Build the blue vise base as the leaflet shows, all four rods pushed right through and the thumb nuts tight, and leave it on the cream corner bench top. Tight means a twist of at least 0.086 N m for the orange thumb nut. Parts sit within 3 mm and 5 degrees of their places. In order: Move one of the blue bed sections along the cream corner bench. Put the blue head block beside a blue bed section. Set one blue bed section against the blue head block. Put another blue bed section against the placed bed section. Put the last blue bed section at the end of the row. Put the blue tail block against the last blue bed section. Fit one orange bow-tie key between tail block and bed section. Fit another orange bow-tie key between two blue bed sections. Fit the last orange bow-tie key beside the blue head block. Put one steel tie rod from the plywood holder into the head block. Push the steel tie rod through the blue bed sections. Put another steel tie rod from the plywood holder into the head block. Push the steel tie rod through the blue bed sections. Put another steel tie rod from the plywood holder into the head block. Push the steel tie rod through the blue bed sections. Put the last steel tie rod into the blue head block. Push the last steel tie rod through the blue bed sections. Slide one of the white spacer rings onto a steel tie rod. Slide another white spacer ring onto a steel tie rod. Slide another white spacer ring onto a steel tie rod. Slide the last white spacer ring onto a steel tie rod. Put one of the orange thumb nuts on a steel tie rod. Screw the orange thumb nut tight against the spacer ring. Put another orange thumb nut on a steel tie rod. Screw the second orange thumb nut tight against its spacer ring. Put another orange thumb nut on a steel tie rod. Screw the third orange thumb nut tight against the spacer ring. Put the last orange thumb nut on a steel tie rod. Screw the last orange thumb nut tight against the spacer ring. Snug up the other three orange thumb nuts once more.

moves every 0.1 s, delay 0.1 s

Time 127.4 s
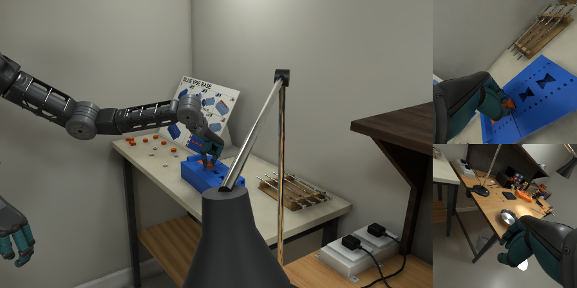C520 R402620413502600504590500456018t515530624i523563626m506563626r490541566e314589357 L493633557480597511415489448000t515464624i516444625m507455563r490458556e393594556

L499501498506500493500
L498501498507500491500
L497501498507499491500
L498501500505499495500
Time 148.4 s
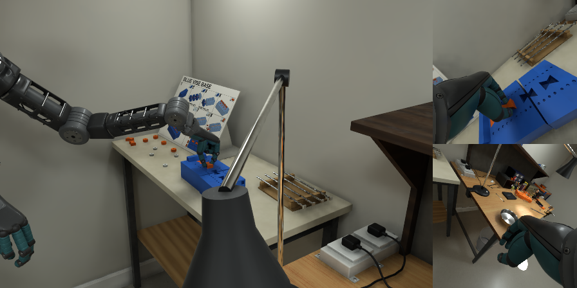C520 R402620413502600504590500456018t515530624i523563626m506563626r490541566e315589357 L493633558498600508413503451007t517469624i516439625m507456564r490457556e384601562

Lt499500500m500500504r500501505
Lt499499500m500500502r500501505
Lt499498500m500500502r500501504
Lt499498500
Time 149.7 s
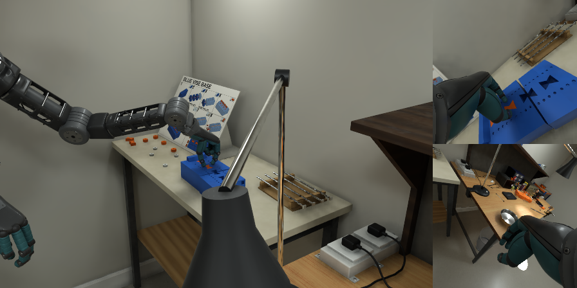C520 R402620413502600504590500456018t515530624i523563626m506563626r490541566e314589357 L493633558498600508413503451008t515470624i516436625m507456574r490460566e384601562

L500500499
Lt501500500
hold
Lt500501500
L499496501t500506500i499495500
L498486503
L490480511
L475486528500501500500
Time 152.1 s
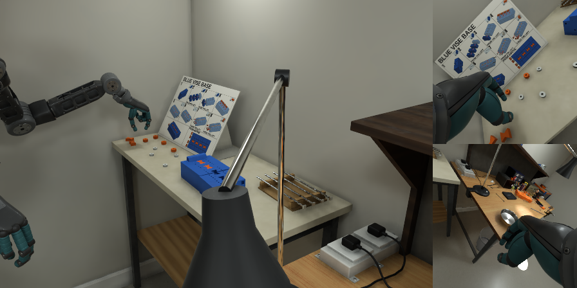C520 R402620413502600504590500456018t515530624i523563626m506563626r490541566e314589357 L419628641496600509410500457017t515475624i515431625m507456574r490460566e322603590

L471534532
L480536521
L489528512500500500500
L496515505
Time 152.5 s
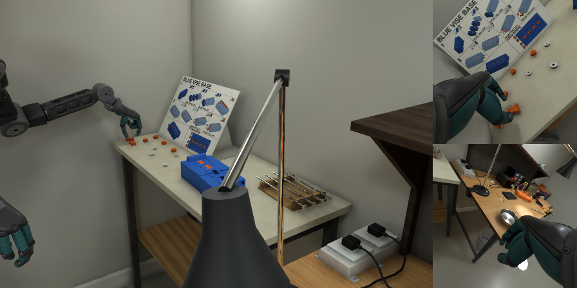C520 R401620413502600504590500456018t515530624i523563626m506563626r490541566e314589357 L408641653495599509410500457017t515475624i515431625m507456574r490460566e316603588

hold
hold
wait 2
L502503499500501501500
L504507499
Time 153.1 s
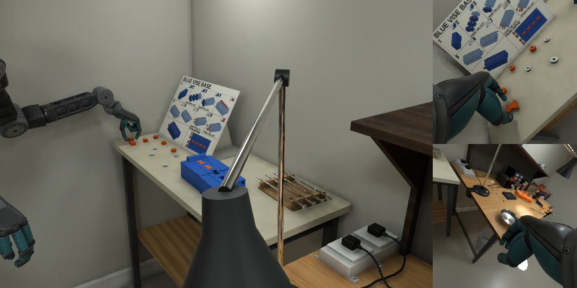C520 R402620413502600504590500456018t515530624i523563626m506563626r490541566e314589357 L407643654495599509410500457017t515475624i515431625m507456574r490460566e316604587

L504510499501501500500
L501510499
L499507500
hold
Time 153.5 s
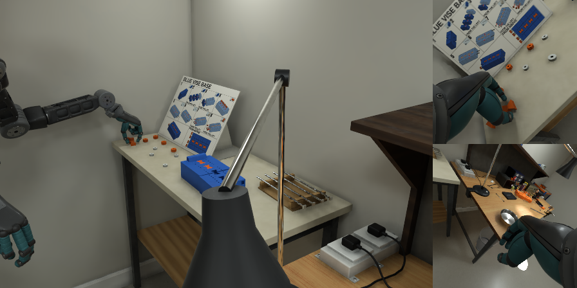C520 R402620413502600504590500456018t515530624i523563626m506563626r490541566e314589357 L408647653495599510409500459017t515475624i515431625m507456574r490460566e316605587

hold
Lt500495500i500505500
hold
Lt500495500i500506500
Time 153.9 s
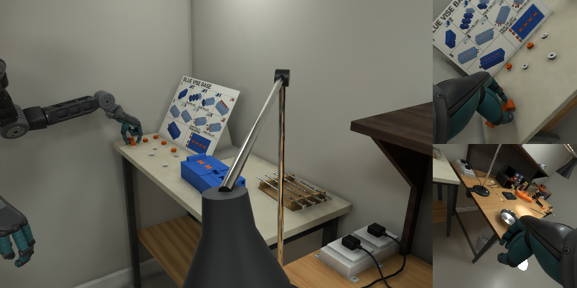C520 R402620413502600504590500456018t515530624i523563626m506563626r490541566e314589357 L408647653495599510409500459015t515474624i515432626m507456574r490460566e316605587

Lt500496500i501506500
Lt500496500i501506500
Lt500496500i501506500
Lt500496500i501506500
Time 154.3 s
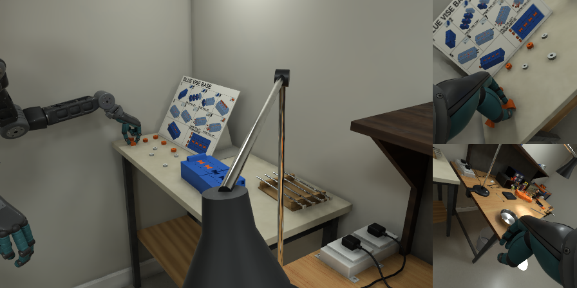C520 R402620413502600504590500456018t515530624i523563626m506563626r490541566e314589357 L408647653495599510409500459004t515468624i516440626m507456574r490460566e316605587

Lt500496500i501506500
Lt500496499i500505498
Lt501487496i502513495m500500497r500500498
Lt502479492i503520491r500500497
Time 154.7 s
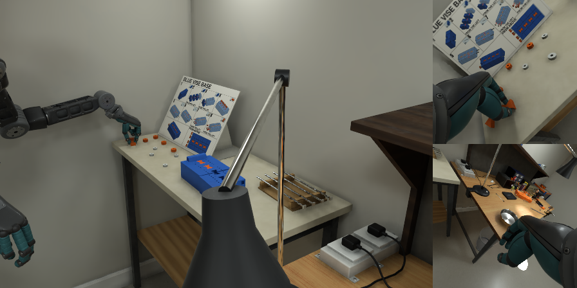C520 R402620413502600504590500456018t515530624i523563626m506563626r490541566e314589357 L408647653495599510409500459001t515466625i516444626m507456574r490460566e316605587

Lt503478491i504521490m500500497r500500497
Lt503477491i501523489m500500497r500500497
Lt504482493i498519491m500500497r500500497
Lt505485495i501516494m500500497r500500497
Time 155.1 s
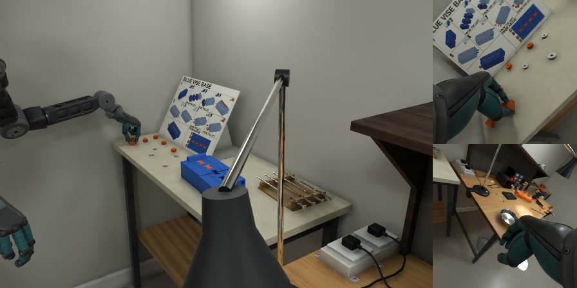C520 R402620413502600504590500456018t515530624i523563626m506563626r490541566e314589357 L408647653495599510409500459000t513464624i517445625m507456570r490460561e316605587

Lt505484495m500500497r500500497
Lt505483494i502517493m500500497r500499497
Lm500500497
Lt504482494m500500497
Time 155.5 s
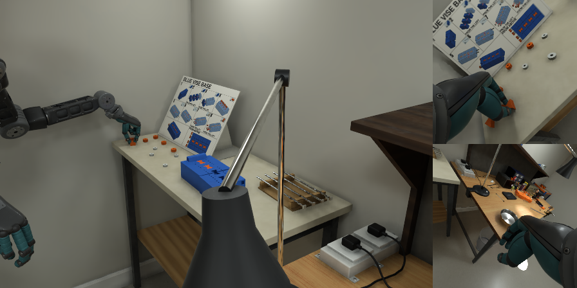C520 R402620413502600504590500456018t515530624i523563626m506563626r490541566e314589357 L408647653495599510409500459000t515465624i516445626m507456566r490459557e316605587

L501498499i503518492m500499498r500499499
L502487497t504481493m500499498
L506473494t504480492r499499499
L515459484500499500500i504519492
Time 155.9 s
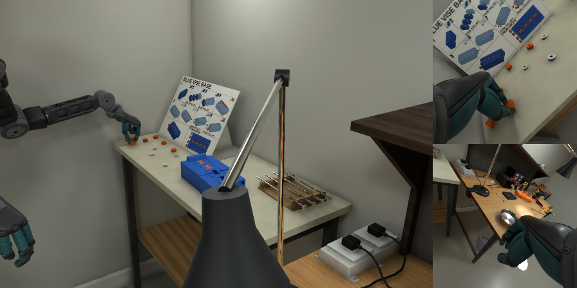C520 R402620413502600504590500456018t515530624i523563626m506563626r490541566e314589357 L409645653495599510409500459000t515465624i516445625m507455563r490458556e316604587

L525452471500498500500t504479492
L533459461500497500500t504478492i504521491r500499500
L538471456500497500500t504478491i504522490
L541485451500497500500
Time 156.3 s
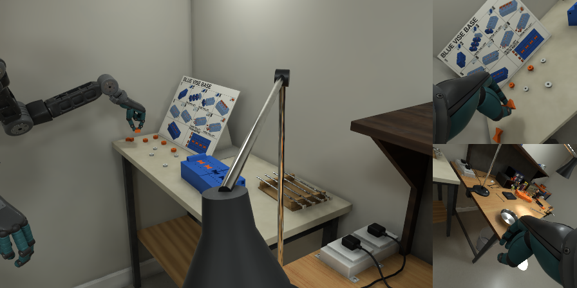C520 R402620413502600504590500456018t515530624i523563626m506563626r490541566e314589357 L420626639495599510410500456000t515464624i516445626m507455563r489457556e323603590

L544494447500498500500
L546499445500498500500e532500501
L547500445500497499500e536499501
L546500445500497499500
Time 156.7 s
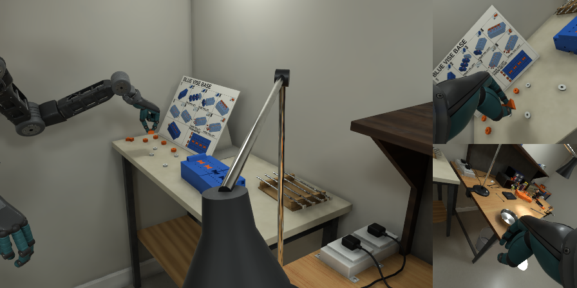C520 R402620413502600504590500456018t515530624i523563626m506563626r490541566e314589357 L436624620495599510412500453000t515464624i518444626m507455563r489457556e333603590

L546500445500497500500
L546499445500498500500
L546499445500498499500
L546500445500497499500
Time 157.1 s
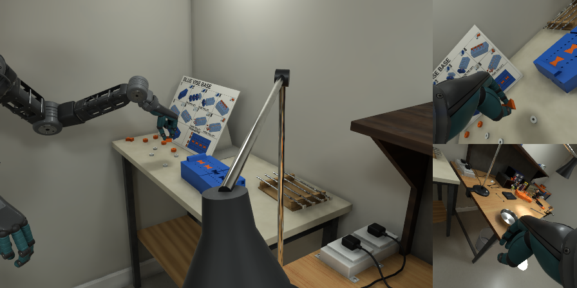C520 R402620413502600504590499456018t515530624i523563626m506563626r490541566e315590357 L459624593495599511414501449000t515464624i518444626m507455563r489456556e356601587

L546501445500497499500
L546500445500498499500
L546500444500498499500
L546500444500497499500
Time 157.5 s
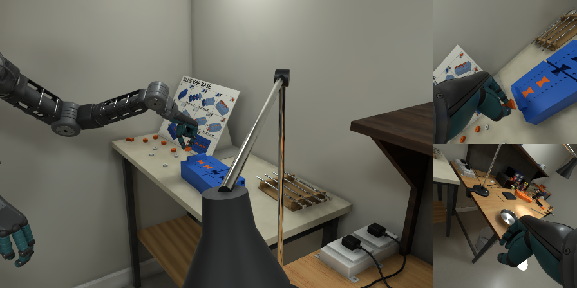C520 R402620413502600504590499456018t515530624i523563626m506563626r490541566e315590357 L478624570495599511416502445000t515464624i518444626m507455563r489456556e378600573

L545501445500497499500t505479491i503523489
L541509450500498499500
L535517457
L520520474500499500500
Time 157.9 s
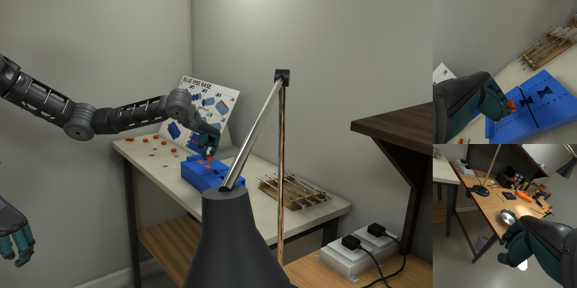C520 R402620413502600504590499456018t515530624i523563626m506563626r490541566e315590357 L495625550495599511419502442000t516464624i516445625m507455563r489456556e391596557

L507518491
L500513501500500499500
L499509501
hold
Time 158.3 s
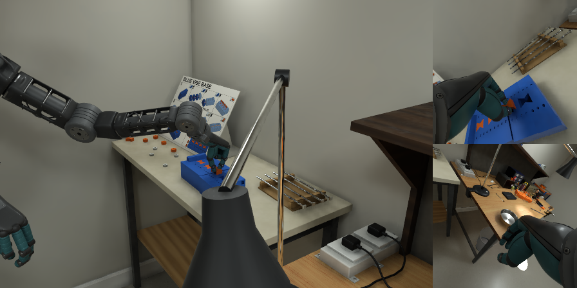C520 R402620413502600504590500456018t515530624i523563626m506563626r490541566e315590357 L500632543495599512419503441000t516464624i516445625m507455563r489456556e395595549

hold
hold
hold
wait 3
L499499500
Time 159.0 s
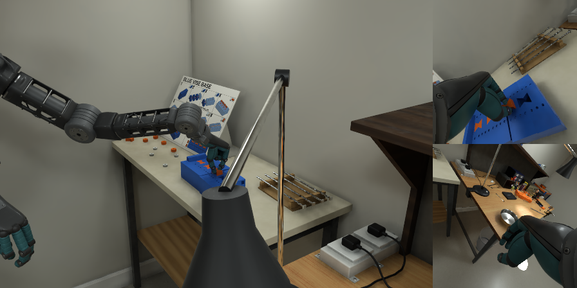C520 R402620413502600504590500456018t515530624i523563626m506563626r490541566e315590357 L500633543496599511419503441000t516464624i516445625m507455563r489456556e395595549

L499498500501501501500
L500497502502505506500
L501497504503509511500
L501497504504511514500
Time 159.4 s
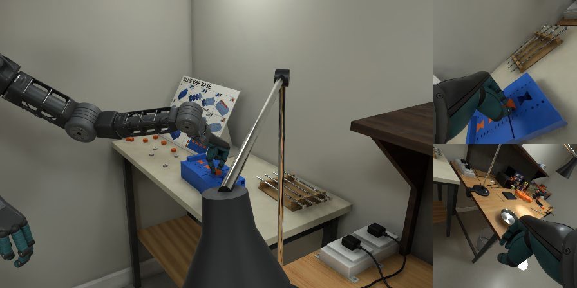C520 R401620413502600504590500456018t515530624i523563626m506563626r490541566e315590357 L500632543490599514416499446000t516464624i516445625m507455563r489456556e396594549

L500499503504510513500
L499500502503507508500
hold
hold
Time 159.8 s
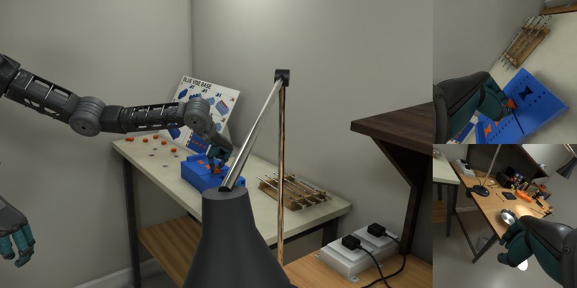C520 R402620413502600504590499456018t515530624i523563626m506563626r490541566e315590357 L499631545478595521411489456000t516464624i516445625m507455563r489456556e400588547

hold
hold
L500500501499500500500t503478492i504522490
L500501501
L500502501499500501500
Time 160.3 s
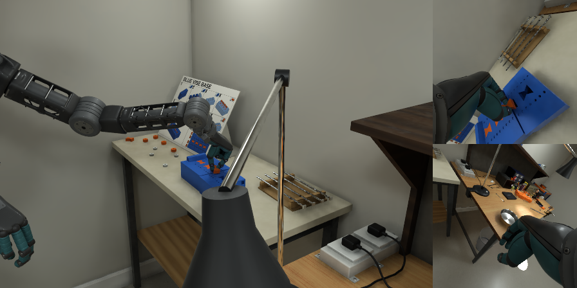C520 R402620413502600504590500456018t515530624i523563626m506563626r490541566e315590357 L499631545478595520411488456000t516464624i517445625m507455563r489456556e400588547

L500503500
L501502500
L501501500
L502500500
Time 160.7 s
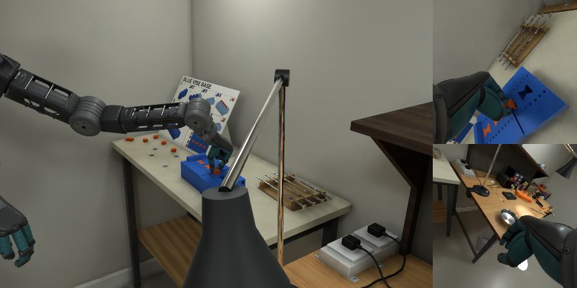C520 R402620413502600504590500456018t515530624i523563626m506563626r490541566e315590357 L499632545477595519411487456000t516464624i517445626m507455563r489456556e400588547

hold
L502501499
L502501499500500499500
L500500499502500496500
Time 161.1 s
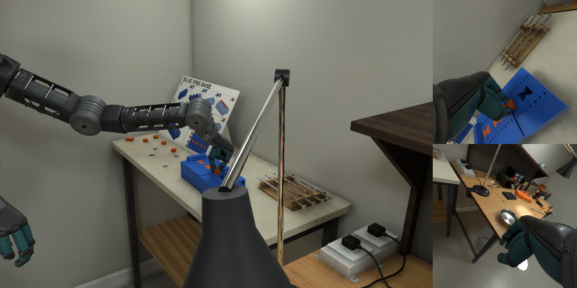C520 R402620413502600504590500456018t515530624i523563626m506563626r490541566e315590357 L500632545477595519411487456000t516464624i517445626m507455563r489456556e401587546

L498500499505500493500
L497501499506500491500
L497501498506500492500
L498502499504499495500
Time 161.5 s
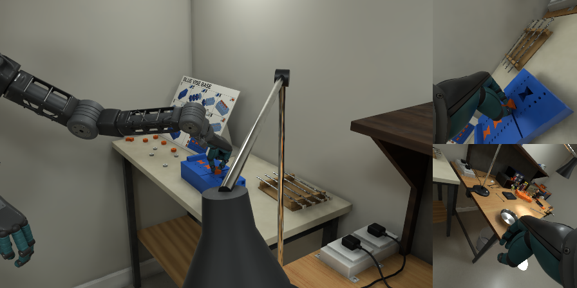C520 R402620413502600504590500456018t515530624i523563626m506563626r490541566e315590357 L500632545487596525410500456000t515464624i517445626m507455563r489456556e397591548

hold
L499501500500500500500
L499501500
hold
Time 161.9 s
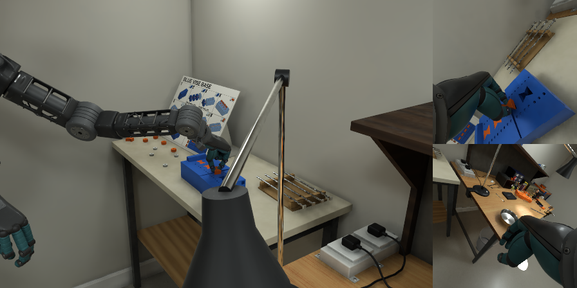C520 R402620413502600504590500456018t515530624i523563626m506563626r490541566e315590357 L500632545490596527411504455000t515464624i517445626m507455563r489456556e396593549

hold
L500501500499497503500t505478491
L501501501497494505500
L501500500498493503500
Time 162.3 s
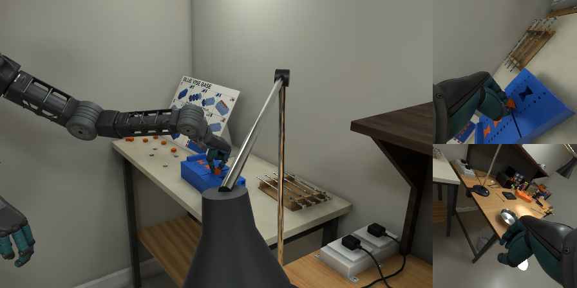C520 R402620413502600504590500456018t515530624i523563626m506563626r490541566e315590357 L500632545487596526412500453000t515464624i517445626m507455563r489456556e397592548

L500500499500494501500
L499501499501496499500
L499501499502498497500
L499501499503500496500
